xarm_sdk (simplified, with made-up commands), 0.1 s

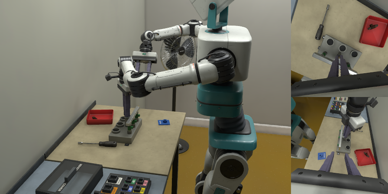R 436 -200 982, 2 57 -82, 100 -3 0, 44. L 474 -21 881, 0 0 -100, 55 -84 0, 7. Base. Camera 91 1486 1588, 17 -91 -37, -98 -19 0
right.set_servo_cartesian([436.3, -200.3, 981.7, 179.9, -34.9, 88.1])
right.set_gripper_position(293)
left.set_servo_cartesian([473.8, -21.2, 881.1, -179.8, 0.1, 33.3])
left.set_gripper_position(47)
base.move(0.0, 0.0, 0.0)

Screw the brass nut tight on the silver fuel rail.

right.set_servo_cartesian([436.4, -200.4, 981.6, 180.0, -34.9, 88.0])
left.set_servo_cartesian([476.0, -21.1, 881.1, -179.9, -0.2, 33.3])
left.set_gripper_position(0)
